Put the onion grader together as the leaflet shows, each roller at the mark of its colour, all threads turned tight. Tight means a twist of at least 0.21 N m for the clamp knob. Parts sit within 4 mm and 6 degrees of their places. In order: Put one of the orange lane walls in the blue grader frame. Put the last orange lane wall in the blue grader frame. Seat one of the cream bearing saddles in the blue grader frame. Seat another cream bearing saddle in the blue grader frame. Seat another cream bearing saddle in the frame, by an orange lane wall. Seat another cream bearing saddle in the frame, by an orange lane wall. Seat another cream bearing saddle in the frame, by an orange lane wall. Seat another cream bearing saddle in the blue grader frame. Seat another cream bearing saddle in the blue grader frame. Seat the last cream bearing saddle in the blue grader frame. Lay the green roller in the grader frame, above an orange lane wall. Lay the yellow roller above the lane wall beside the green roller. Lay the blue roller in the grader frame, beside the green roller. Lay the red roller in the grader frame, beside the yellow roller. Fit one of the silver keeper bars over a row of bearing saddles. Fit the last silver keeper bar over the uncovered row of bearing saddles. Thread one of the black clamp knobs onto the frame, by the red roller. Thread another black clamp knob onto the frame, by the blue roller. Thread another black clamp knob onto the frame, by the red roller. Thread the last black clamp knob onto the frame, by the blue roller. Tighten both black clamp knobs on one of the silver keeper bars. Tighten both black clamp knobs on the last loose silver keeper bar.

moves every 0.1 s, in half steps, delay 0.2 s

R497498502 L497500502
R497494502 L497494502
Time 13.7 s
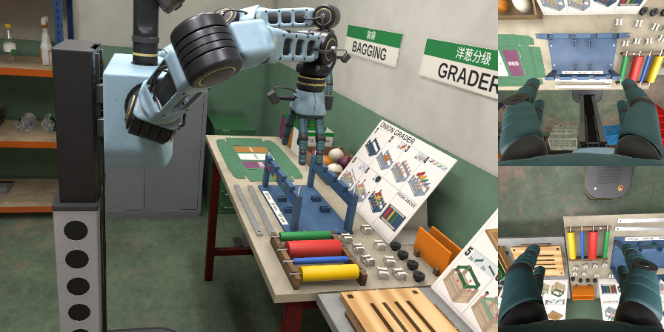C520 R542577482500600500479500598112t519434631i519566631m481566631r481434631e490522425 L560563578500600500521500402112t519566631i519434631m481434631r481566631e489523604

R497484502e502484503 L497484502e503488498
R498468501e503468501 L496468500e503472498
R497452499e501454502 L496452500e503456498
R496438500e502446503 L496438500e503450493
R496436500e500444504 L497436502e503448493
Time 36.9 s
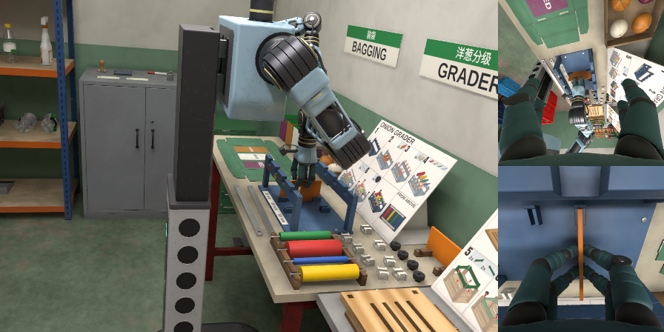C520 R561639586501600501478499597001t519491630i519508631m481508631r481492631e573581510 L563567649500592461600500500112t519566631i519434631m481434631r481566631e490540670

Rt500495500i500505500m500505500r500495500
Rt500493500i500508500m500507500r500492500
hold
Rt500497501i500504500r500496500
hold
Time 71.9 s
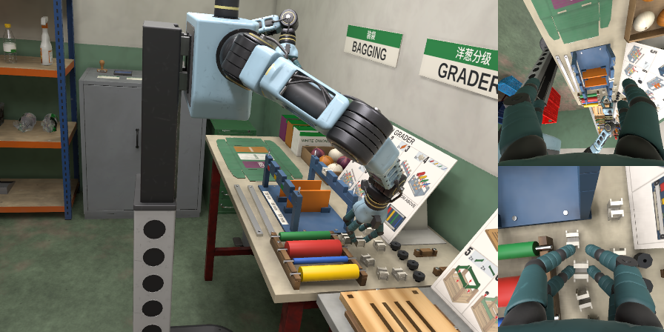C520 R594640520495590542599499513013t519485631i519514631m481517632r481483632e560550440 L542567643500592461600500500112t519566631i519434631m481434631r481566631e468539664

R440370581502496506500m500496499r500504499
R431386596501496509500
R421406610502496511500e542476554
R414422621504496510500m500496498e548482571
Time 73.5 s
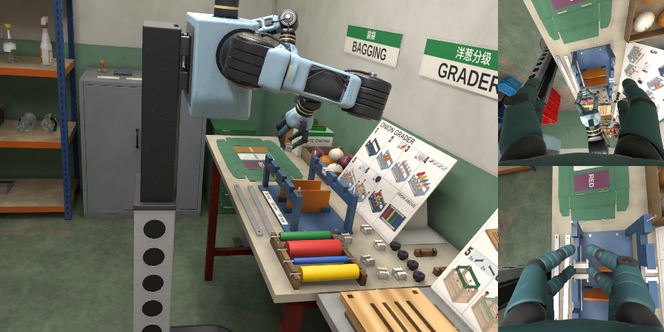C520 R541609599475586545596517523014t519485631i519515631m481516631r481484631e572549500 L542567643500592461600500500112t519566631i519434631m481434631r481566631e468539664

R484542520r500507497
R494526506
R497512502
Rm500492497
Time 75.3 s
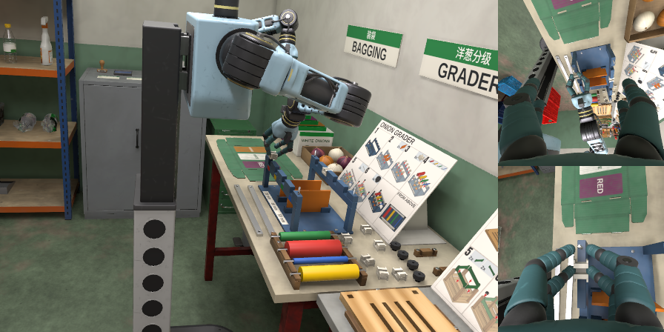C520 R537617605474585546596517523014t519485631i519515631m481516631r481484632e568554506 L542567643500592461600500500112t519566631i519434631m481434631r481566631e468539664

R501502494502500503500
R501502494502500506500r500510496
R501504494
hold
R498502497499500498500
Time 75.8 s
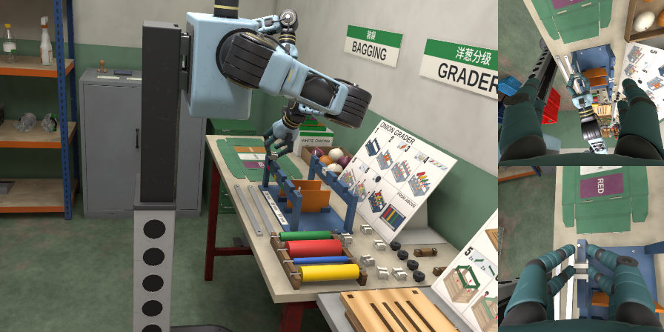C520 R537618604472584547595519523014t519485631i519515631m481516631r481484631e568555505 L542567643500592461600500500112t519566631i519434631m481434631r481566631e468539664

R496502498493500497500
R494502499486500497500m500490497
R494502502484498494500r500510496
R494502502487498491500
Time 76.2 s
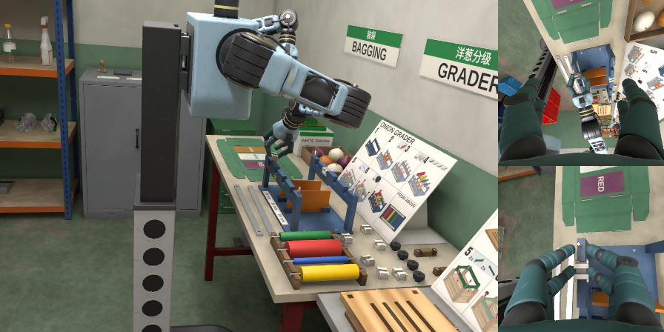C520 R537619604472585544595519523014t519485631i519515631m481516631r481484631e568555507 L542567643500592461600500500112t519566631i519434631m481434631r481566631e468539664

R491502501495500484500
R491504496501500476500m500489497
R490504495504500476500
R492502495504500483500
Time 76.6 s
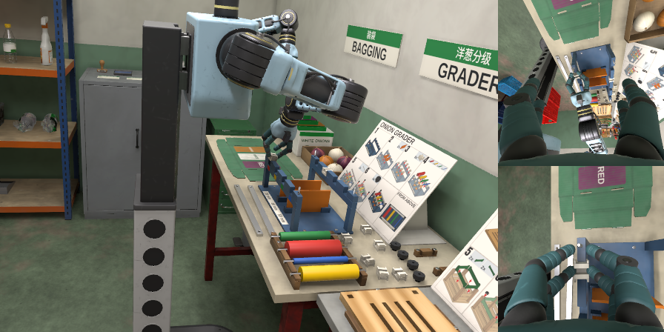C520 R536619605479589540597513522014t519485631i519515631m481516631r481485631e567553510 L542567643500592461600500500112t519566631i519434631m481434631r481566631e468539664

hold
Rm500488496r500510497
hold
hold
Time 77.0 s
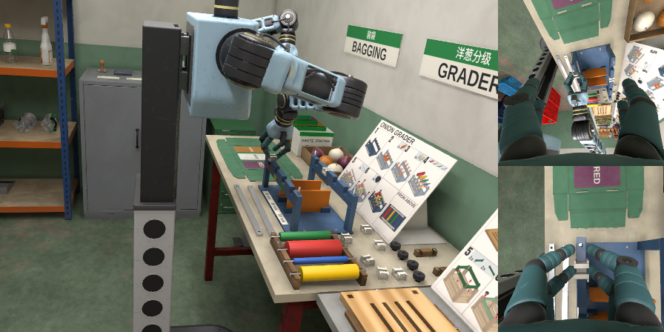C520 R536620604485590541597506522014t519485631i519515631m481516632r481485631e567551511 L542567643500592461600500500112t519566631i519434631m481434631r481566631e468539664

R496500498
R496508498498500494500
R494516499498500489500m500487495
R494522499499500487500r500510496
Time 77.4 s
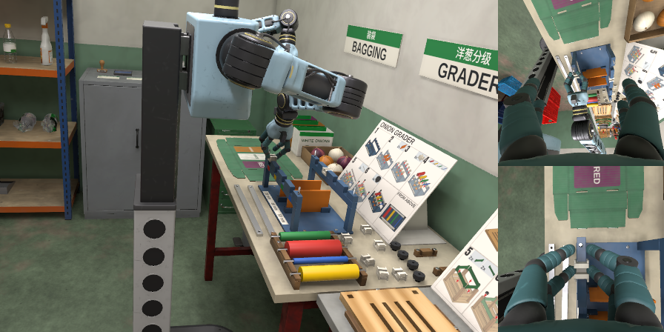C520 R535620604486590541597505522014t519485631i519515631m481516632r481485631e567551512 L542567643500592461600500500112t519566631i519434631m481434631r481566631e468539664

R494522499499500487500e490496521
hold
R496506498
R498502497501500497500m500487495
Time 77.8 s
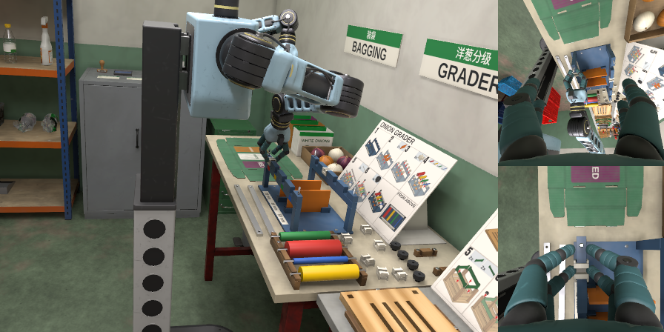C520 R535624605492591540597498523014t519485631i519515631m481516632r481485631e565551514 L542567643500592461600500500112t519566631i519434631m481434631r481566631e468539664

hold
hold
hold
Rt500494500i500507500m500493495r500504497
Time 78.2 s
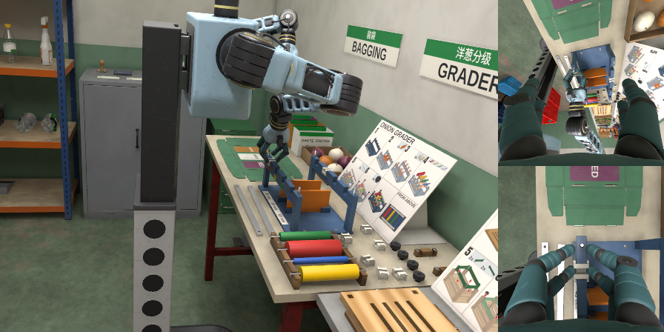C520 R535624605493591540597497523014t519485631i519515631m481516632r481485631e565551515 L542567643500592461600500500112t519566631i519434631m481434631r481566631e468539664

Rt500492500i500508500m500496495r500501497
Rm500497496r500499497
Rt500497500i500504500m500498497r500498498
Rm500499498r500498499
Rm500500499r500497500
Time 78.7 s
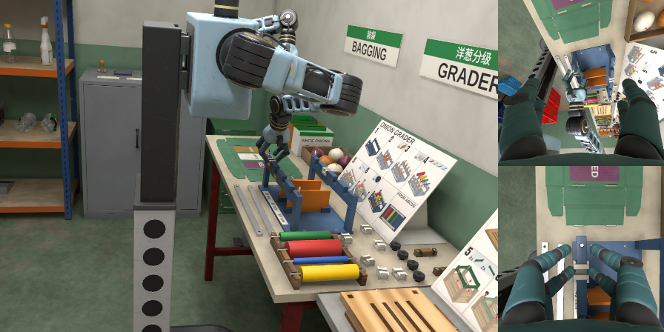C520 R535624605493591540597497523028t519477631i519522631m481517629r481483629e565551515 L542567643500592461600500500112t519566631i519434631m481434631r481566631e468539664

Rm500501500r500496502
R498498497m500501501r500496502
Rm500502501
Rm500502502r500498501
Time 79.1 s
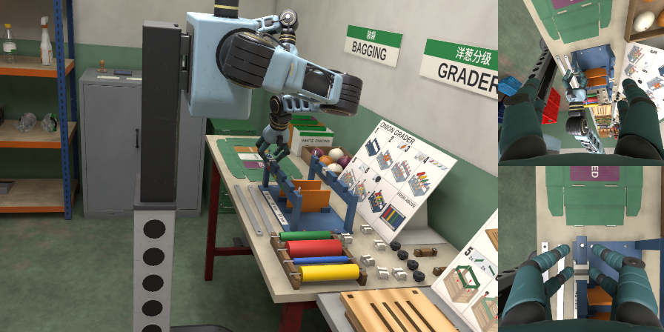C520 R535624605493591540597497523030t519477631i519523631m481518628r481480629e565551514 L541567643500592461600500500112t519566631i519434631m481434631r481566631e468539664

R499496498m500503502
R498482497m500503502
R500464496
R508448483500498500500
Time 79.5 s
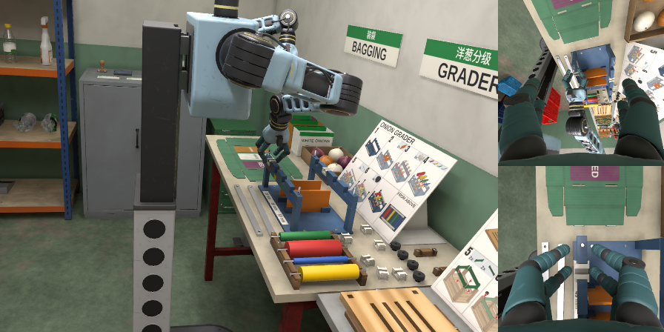C520 R535624605493591540597497523030t519477631i519523631m481521630r481478631e566550514 L542567643500592461600500500112t519566631i519434631m481434631r481566631e468539664

R518442465
R538444433500496500500
R557452404500496500500e546462402
R575464379499494503500e545464374
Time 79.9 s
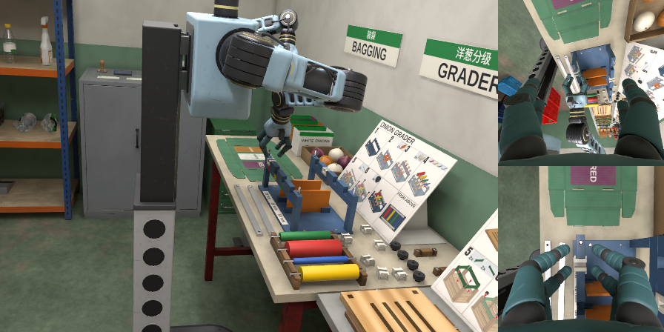C520 R537616601493591540597497523030t519477631i519523631m481523631r481477631e570546509 L541567643500592461600500500112t519566631i519434631m481434631r481566631e468539664

R582476365499494503500e536468356
R587488357499494503500e522472348
R586496355498494501500
R588504356498492501500
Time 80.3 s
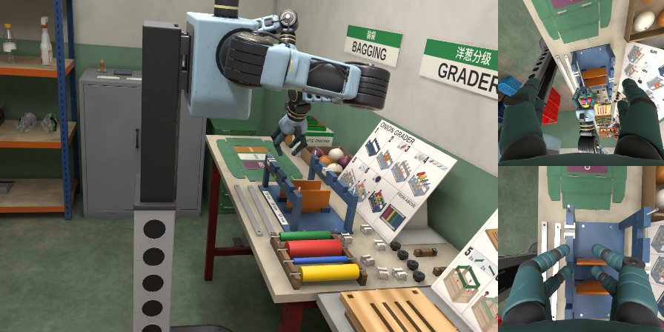C520 R549610582491591540596498526030t519477631i519523631m481523631r481477631e576540486 L542567643500592461600500500112t519566631i519434631m481434631r481566631e468539664

R587512357498492501500
R588518356498492501500
R587524357499494503500e456496372
R588532356499494503500e450498385
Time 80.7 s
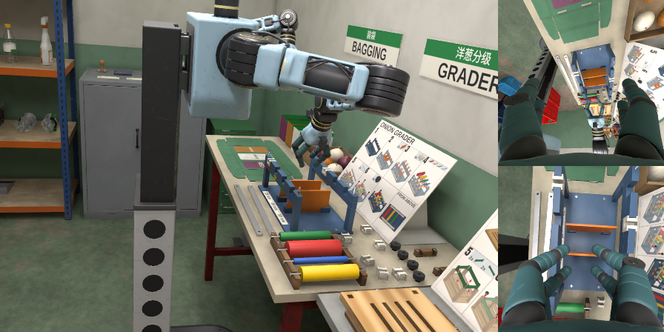C520 R565611556489591540595498531030t519477631i519523631m481523631r481477631e573539461 L541567643500592461600500500112t519566631i519434631m481434631r481566631e468539664

R587538357498494501500e448500400
R585546358498494501500e449506416
R584554361500494500500e455512436
R580566366500494500500
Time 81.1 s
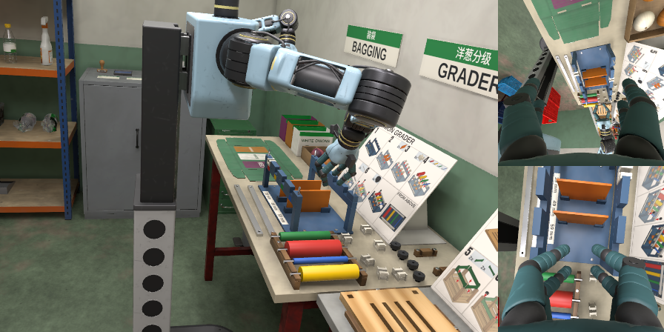C520 R578616536487591540594499534030t519477631i519523631m481523631r481477631e565539443 L541567643500592461600500500112t519566631i519434631m481434631r481566631e468539664

R576578373500494500500
R565592390498494501500
R553602409
R535596440
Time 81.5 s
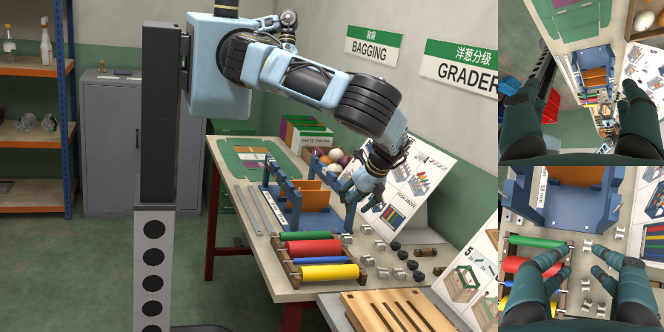C520 R591627514485591540593500537030t519477631i519523631m481523631r481477631e559543437 L541567643500592461600500500112t519566631i519434631m481434631r481566631e468539664

R518580465
R506552484
hold
hold
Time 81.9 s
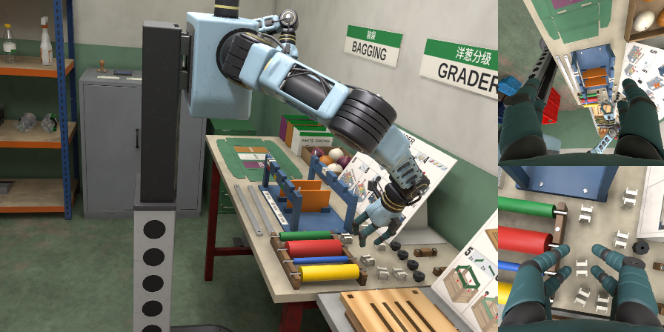C520 R597643504483591539592501538030t519477631i519523631m481523631r481477631e560549440 L542567643500592461600500500112t519566631i519434631m481434631r481566631e468539664

hold
hold
hold
hold
hold
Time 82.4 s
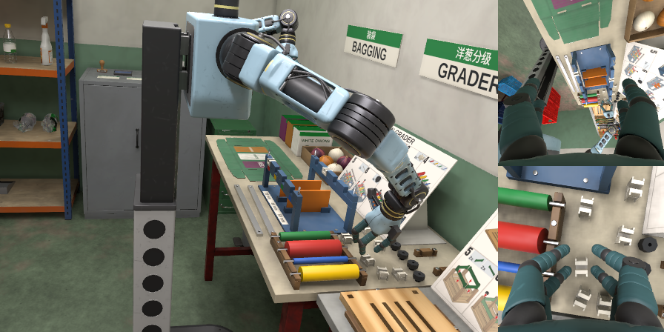C520 R597644504484591539592500538030t519477631i519523631m481523631r481477631e560550440 L542567643500592461600500500112t519566631i519434631m481434631r481566631e468539664

R498498501
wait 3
R497514499502500499500i500499500m500498499
R497528499t500504499i500494499m500493498r500506499
R497536499t500501500i500499500m500499500r500500501e509516518
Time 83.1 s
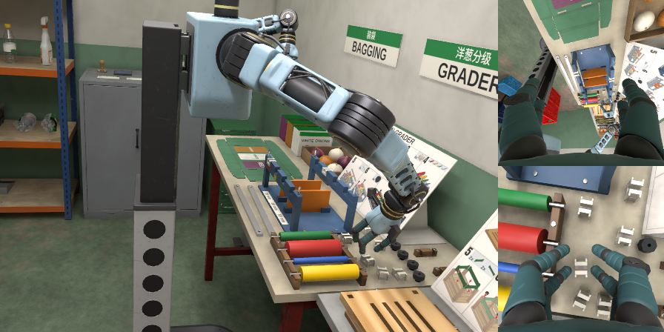C520 R597644504484591539592500538030t519477631i519523631m481523631r481477631e560550440 L542567643500592461600500500112t519566631i519434631m481434631r481566631e468539664

R499534498t500505499i500493498m500493498r500507498
R499522498t500500501i500501501m500502501r500499501
hold
Ri500503501
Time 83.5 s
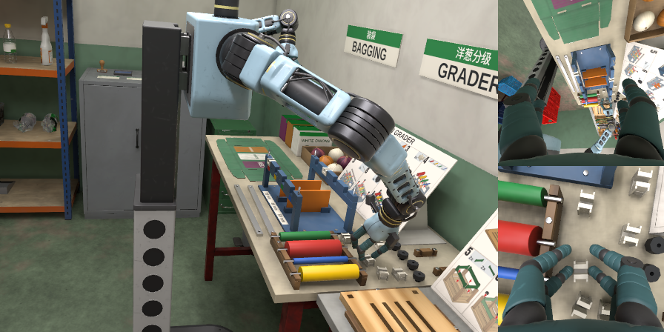C520 R597650504484591539592500538021t519481630i519518630m481518630r481481630e561553443 L542567643500592461600500500112t519566631i519434631m481434631r481566631e468539664

Rt500499500r500499500
R499500498
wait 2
Rt500505500i500495500m500495500r500505500
hold
Rt500505500i500495500m500495500
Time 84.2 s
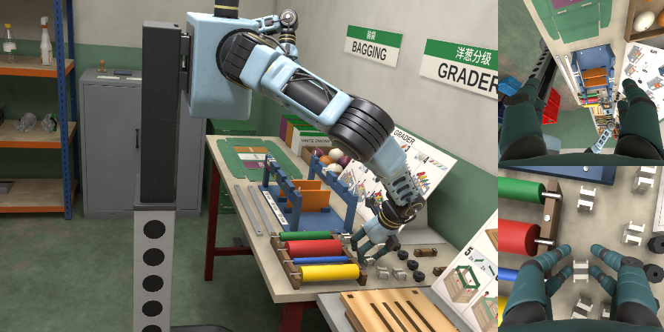C520 R597651504484591539592500538026t519479631i519521631m481521631r481479631e561553443 L542567643500592461600500500112t519566631i519434631m481434631r481566631e468539664

Rt500503498i500494498m500494498r500505498
Rt500506497i500489495m500488495r500511495
Rt500501500i500499500m500498500r500502500
Rt500499501
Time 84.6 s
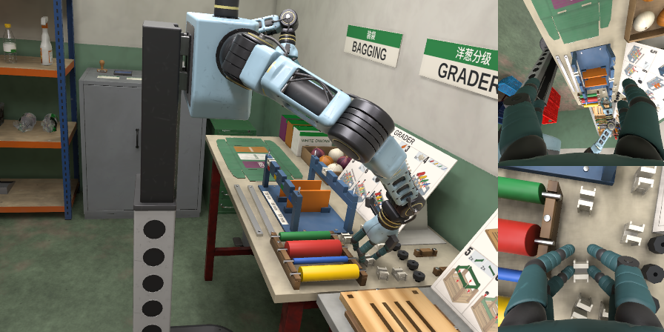C520 R597651504484591539592500538013t519485630i519515630m481517631r481483631e561553443 L542567643500592461600500500112t519566631i519434631m481434631r481566631e468539664

Ri500505503r500502501
Rt500499501m500497500r500503500
hold
R498484501i500501500m500497499r500503499
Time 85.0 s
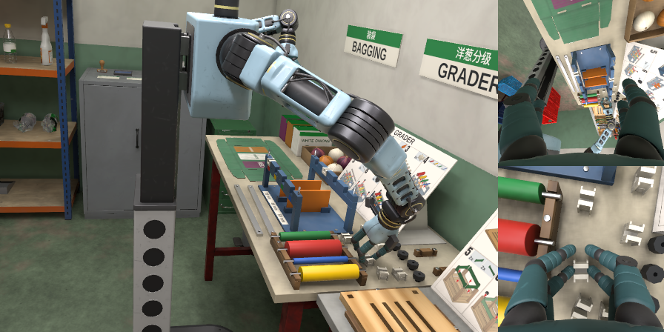C520 R597651504484591539592499538013t519485631i519515631m481517632r481483632e561553443 L542567643500592461600500500112t519566631i519434631m481434631r481566631e468539664

R497458502m500496499r500504499
R488426515m500496498
R474402531501502502500
R457390556500504504500m500496498r500505499
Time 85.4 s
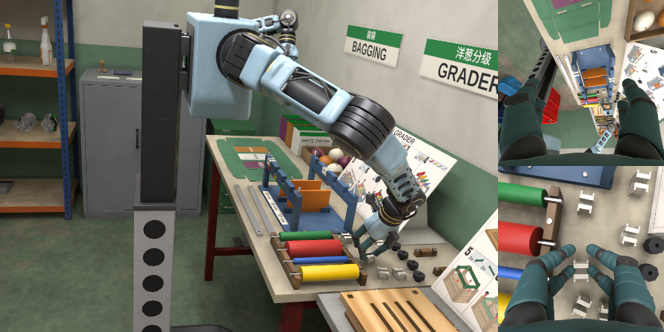C520 R597645505485591539592499538014t519485631i519515631m481517632r481483632e560550441 L542567643500592461600500500112t519566631i519434631m481434631r481566631e468539664

R442390580502504506500m500495498r500505498e505456492
R427400601503506508500e515462509
R418414614504506510500r500505498e525470524
R412428623505508511500
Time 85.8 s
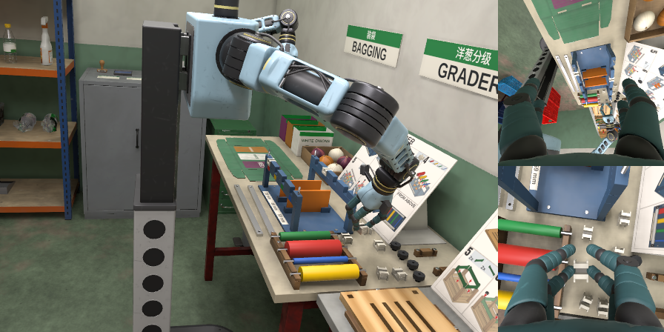C520 R589628517484590540593501536014t519485631i519515631m481517631r481483632e560542438 L541567643500592461600500500112t519566631i519434631m481434631r481566631e468539664

R407440626503506512500m500494498r500506498
R405448630502508511500
R403456631504508510500e548492586
R402464633504508510500
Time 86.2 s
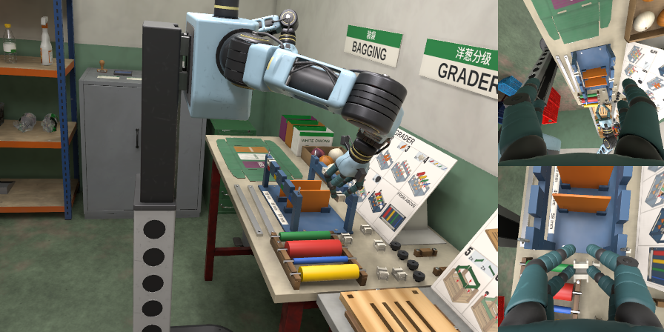C520 R575617538480589542595506532014t519485631i519515631m481517631r481484631e566540446 L542567643500592461600500500112t519566631i519434631m481434631r481566631e468539664

R402472633505508511500r500507498
R401480634505508511500m500493498
R401488634505508511500e526516630
R405498630505506511500e516520632
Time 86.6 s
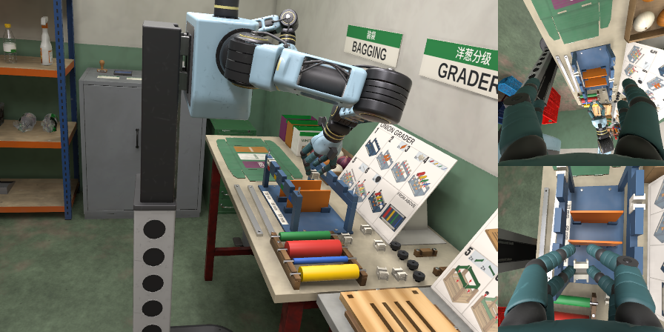C520 R559612560477587544596511527014t519485631i519515631m481517631r481484631e574540463 L542567643500592461600500500112t519566631i519434631m481434631r481566631e468539664

R414508619504506510500e504526625
R430520595503506508500m500492498e496528602
R453528563r500507497
R472530534r500508497
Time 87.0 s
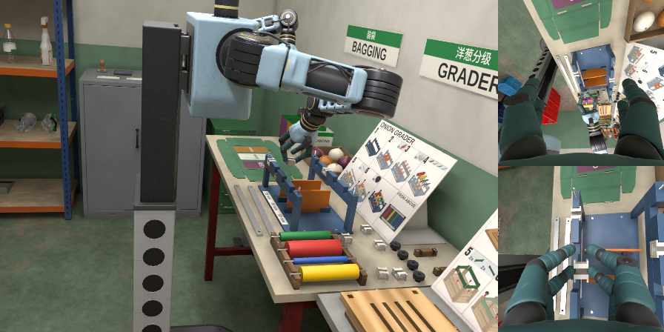C520 R544613582474585545596517524014t519485631i519515631m481516631r481484631e576543484 L541567644500592461600500500112t519566631i519434631m481434631r481566631e468539664

R486522516
R493514504
Rm500491497
hold
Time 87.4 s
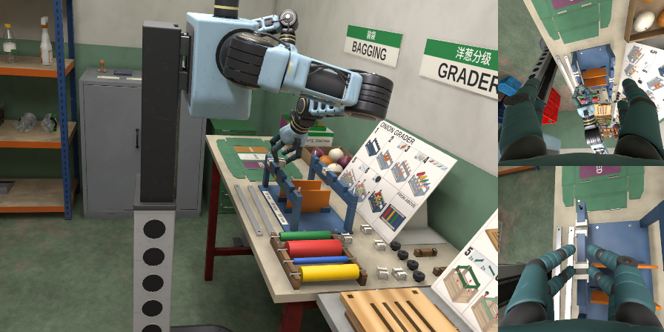C520 R541617585474585546596517523014t519485631i519515631m481516632r481484631e575546490 L542567643500592461600500500112t519566631i519434631m481434631r481566631e468539664

hold
Rr500508497
Rr500509497
hold
Rm500490497
hold
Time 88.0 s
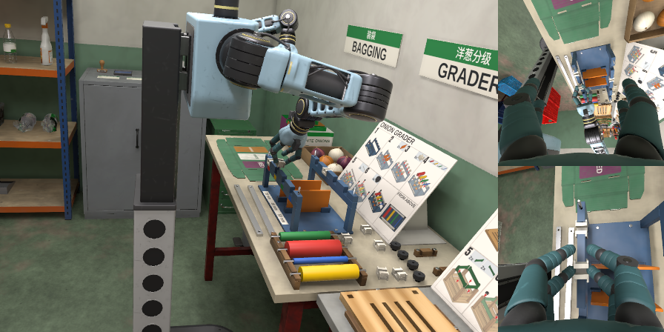C520 R541617586474585546596517523014t519485631i519515631m481516632r481484631e575547490 L542567643500592461600500500112t519566631i519434631m481434631r481566631e468539664

hold
Rm500490496
R498498497
Rr500510497
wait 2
R500504496502502499500
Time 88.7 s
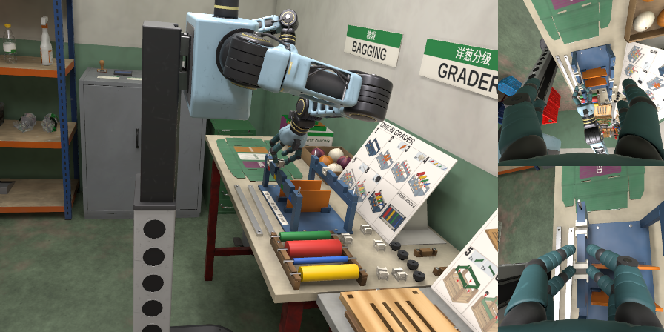C520 R541617585474585546596517523014t519485631i519515631m481516631r481484631e575547490 L542567643500592461600500500112t519566631i519434631m481434631r481566631e468539664

R498506494503502498500
R498508494m500490496
R498506494r500511497
R497504495500500500500
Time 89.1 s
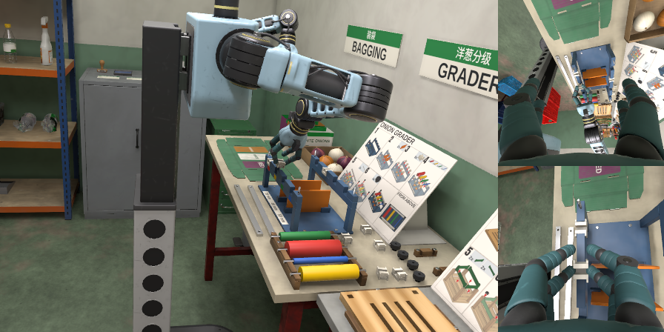C520 R542618585475584547596516523014t519485631i519515631m481516631r481484631e575547489 L542567643500592461600500500112t519566631i519434631m481434631r481566631e468539664

R497502495497500499500r500511496
R496502498489500498500
R494502502483498496500r500511496
R492502503486498493500r500511496
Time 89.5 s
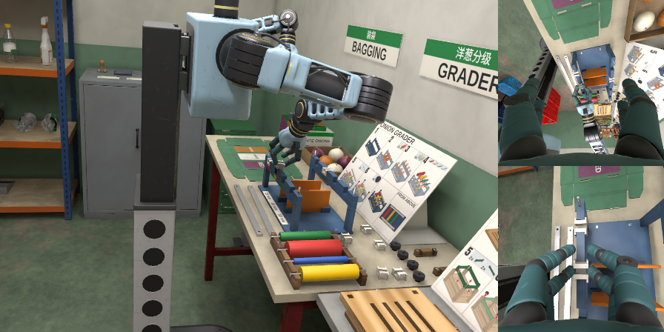C520 R541619585475585546596516522014t519485631i519515631m481516631r481484632e575547489 L542567643500592461600500500112t519566631i519434631m481434631r481566631e468539664

R494502502490500488500m500489496
R492504498497500481500
R491506496503500475500
R492506495505500478500r500511495
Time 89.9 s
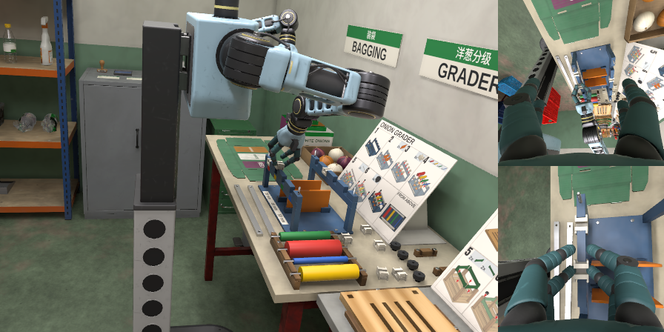C520 R541619585479589540597513522014t519485631i519515631m481516631r481484631e574545494 L542567643500592461600500500112t519566631i519434631m481434631r481566631e468539664

R495502496
hold
Rm500488496r500511496
hold
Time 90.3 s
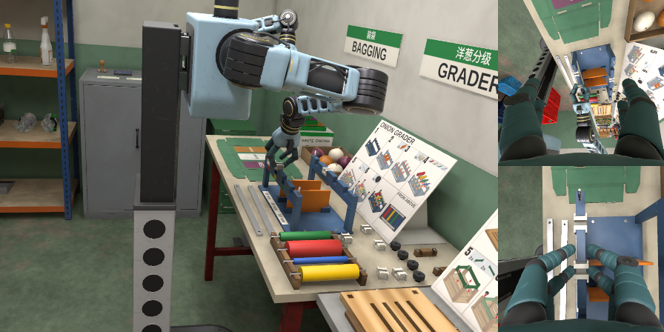C520 R540620585489590542598502522014t519485631i519515631m481516631r481484631e574544496 L541567643500592461600500500112t519566631i519434631m481434631r481566631e468539664

Rr500512496
hold
hold
R496508498499500498500e498498508
R496516498500500496500e496504512
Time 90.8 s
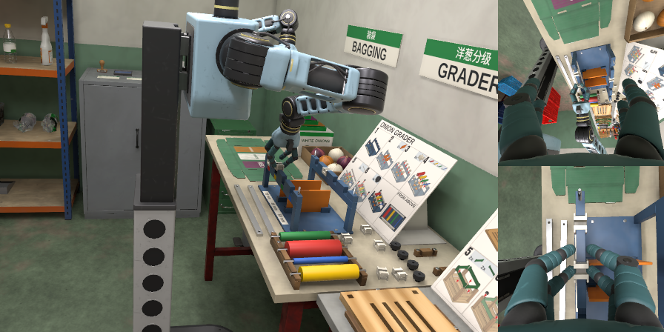C520 R540620585489590542598502522014t519485631i519515631m481516631r481484631e574544496 L542567643500592461600500500112t519566631i519434631m481434631r481566631e468539664

R497522499e496506512
R497522499500500496500m500487495
hold
R498508497
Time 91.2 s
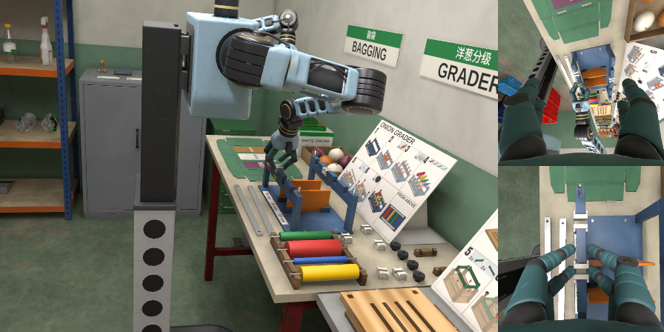C520 R540623585491591541598500522014t519485631i519515631m481516631r481484631e574545497 L541567643500592461600500500112t519566631i519434631m481434631r481566631e468539664

hold
hold
hold
Rt500492500i500508500m500495496r500504497
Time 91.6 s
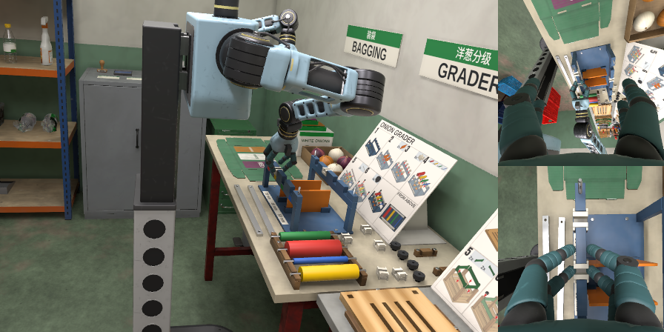C520 R540624585491591541598500522015t519485631i519516631m481516631r481484631e574545498 L542567643500592461600500500112t519566631i519434631m481434631r481566631e468539664

Rm500497497r500502497
Rm500498497r500501497
Ri500503500m500499498r500500498
Rm500500499r500499499
Rm500501499r500498500
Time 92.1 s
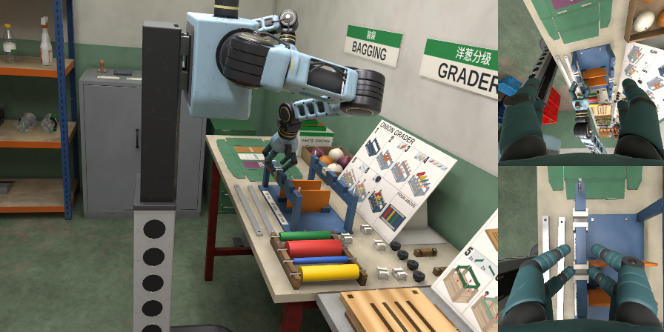C520 R540625585491591541598500522030t519477631i519523631m481517629r481483629e573546498 L542567643500592461600500500112t519566631i519434631m481434631r481566631e468539664

Rm500502500r500498501
Rr500496502
Rm500503501r500496502
Rm500504502r500496501
R499490498
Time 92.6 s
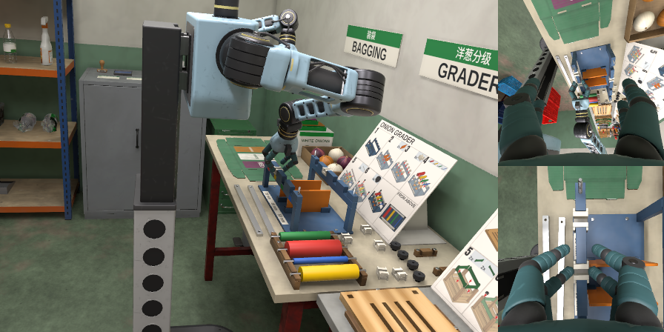C520 R540624585491591541598500522030t519477631i519523631m481519629r481479630e573545498 L542567643500592461600500500112t519566631i519434631m481434631r481566631e468539664

R499474498
R502458492
R510448482
R524448459502504499500
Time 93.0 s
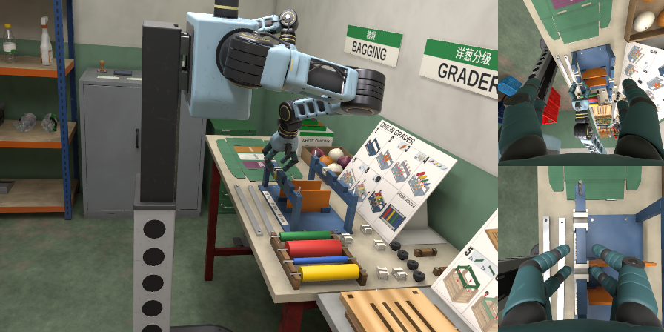C520 R540622585491591541598500522030t519477631i519523631m481522631r481477631e574544497 L542567643500592461600500500112t519566631i519434631m481434631r481566631e468539664

R541454431501506497500e516456425
R561466402500508496500
R574478382500508496500
R583492369500510496500
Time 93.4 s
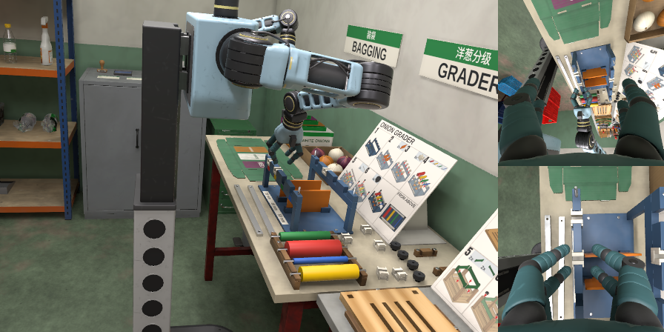C520 R544614578493591542598498520030t519477631i519523631m481523631r481477631e576537486 L541567643500592461600500500112t519566631i519434631m481434631r481566631e468539664

R585502365500510496500e480474356
R585510365498512497500e468476361
R585516365498512497500e458482368
R585522365498512497500e448488377
